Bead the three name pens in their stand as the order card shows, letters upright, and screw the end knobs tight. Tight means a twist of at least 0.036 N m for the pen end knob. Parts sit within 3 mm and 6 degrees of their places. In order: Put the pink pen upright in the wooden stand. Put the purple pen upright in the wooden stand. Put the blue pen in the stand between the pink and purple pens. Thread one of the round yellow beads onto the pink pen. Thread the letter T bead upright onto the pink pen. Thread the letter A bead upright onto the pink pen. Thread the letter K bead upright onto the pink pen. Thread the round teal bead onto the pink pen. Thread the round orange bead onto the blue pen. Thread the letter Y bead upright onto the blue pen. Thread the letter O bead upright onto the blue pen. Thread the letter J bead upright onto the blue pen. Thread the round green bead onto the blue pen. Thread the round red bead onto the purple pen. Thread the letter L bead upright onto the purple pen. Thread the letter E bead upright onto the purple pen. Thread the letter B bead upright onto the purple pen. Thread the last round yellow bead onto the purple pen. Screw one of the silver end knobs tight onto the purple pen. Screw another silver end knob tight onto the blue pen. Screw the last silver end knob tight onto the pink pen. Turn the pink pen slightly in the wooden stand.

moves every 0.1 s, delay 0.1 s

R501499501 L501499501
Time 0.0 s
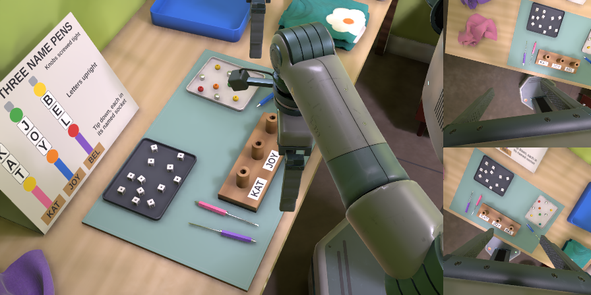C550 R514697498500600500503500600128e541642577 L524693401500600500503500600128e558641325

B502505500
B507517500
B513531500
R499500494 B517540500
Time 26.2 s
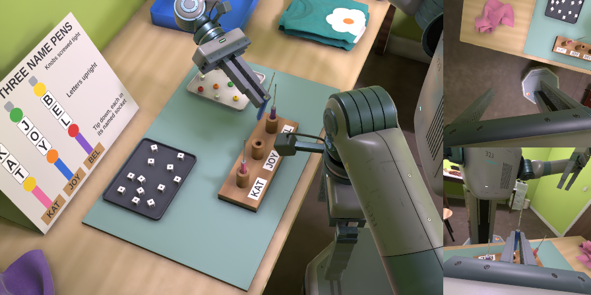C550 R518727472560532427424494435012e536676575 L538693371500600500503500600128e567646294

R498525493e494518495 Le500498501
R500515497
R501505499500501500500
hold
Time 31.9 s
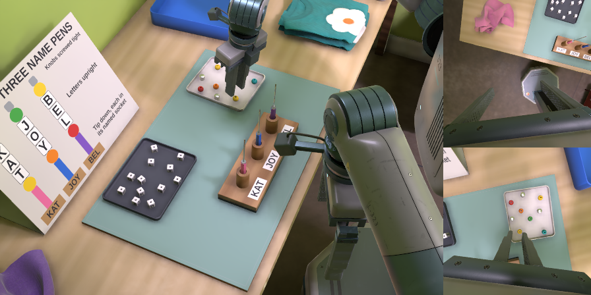C550 R504759518494600506561499579026e548665585 L538693371500600500503500600128e567646294

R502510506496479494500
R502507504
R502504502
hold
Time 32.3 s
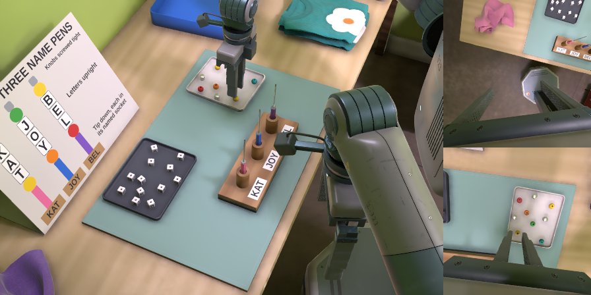C550 R504762520500600500541500591026e549668587 L538693371500600500503500600128e567646294

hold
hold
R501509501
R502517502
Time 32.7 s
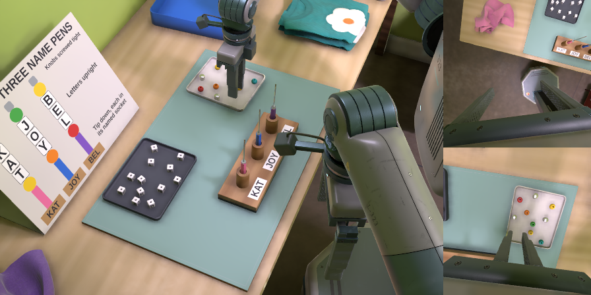C550 R504762520500600500541500591026e549668587 L538693371500600500503500600128e567646294

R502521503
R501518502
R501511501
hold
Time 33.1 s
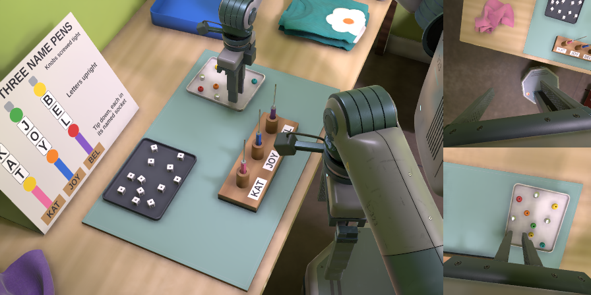C550 R504768521500600500541500591026e548671587 L538693371500600500503500600128e567646294

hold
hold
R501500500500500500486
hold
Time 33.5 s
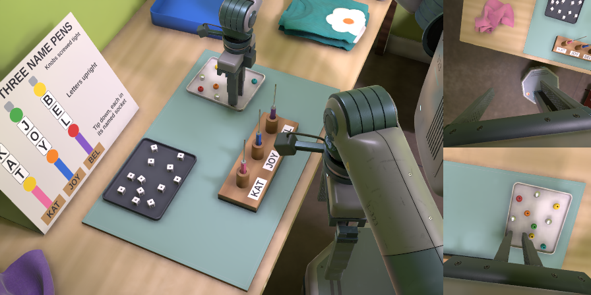C550 R505769520500600500541500591023e548671587 L538693371500600500503500600128e567646294

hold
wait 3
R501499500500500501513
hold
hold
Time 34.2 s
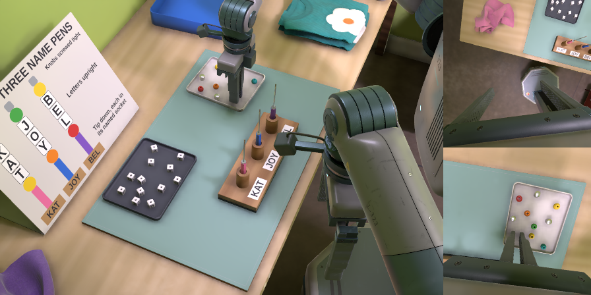C550 R505769520500600500541500591026e548672587 L538693371500600500503500600128e567646294

hold
R501494502
R502485504
R504475511
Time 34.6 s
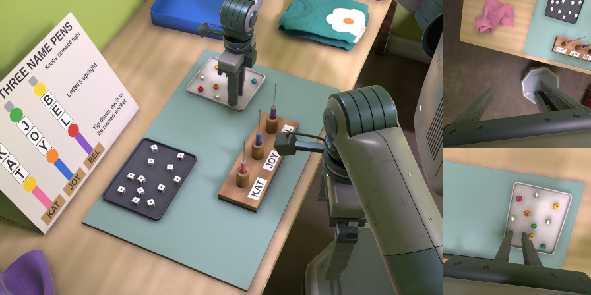C550 R505768521500600500541500591025e549672587 L538693371500600500503500600128e567646294

R506469522
R508475527e525492516
R507491525e520497513
R505502516
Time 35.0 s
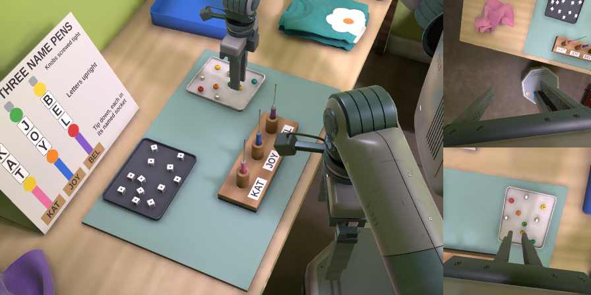C550 R506760528499600500541500591025e557668593 L539693371500600500503500600128e567646294

R503506508
R501504503
R501501501
hold
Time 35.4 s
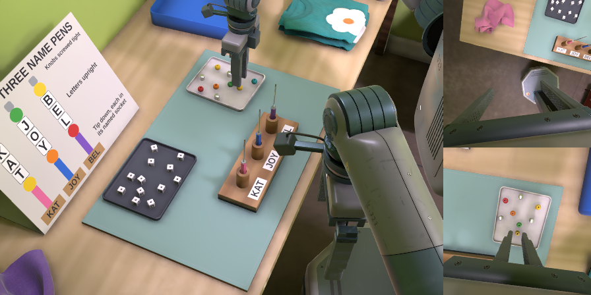C550 R507762530500600500541500591025e558669593 L538693371500600500503500600128e567646294

hold
R501508500
R501517500
R502521500
R501518500
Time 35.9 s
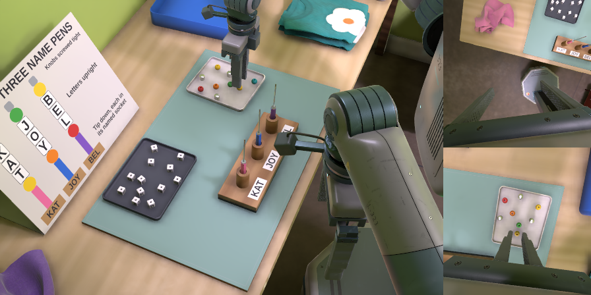C550 R507765530500600500541500591025e557671593 L538693371500600500503500600128e567646294

R501511500
R501505500500500500500
hold
hold
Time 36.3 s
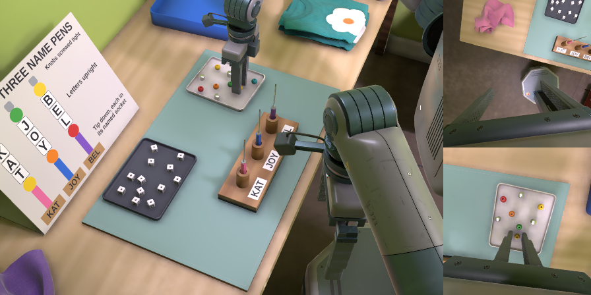C550 R507769530500600500541500591025e556672593 L538693371500600500503500600128e567646294

R501499500500500500487
hold
hold
hold
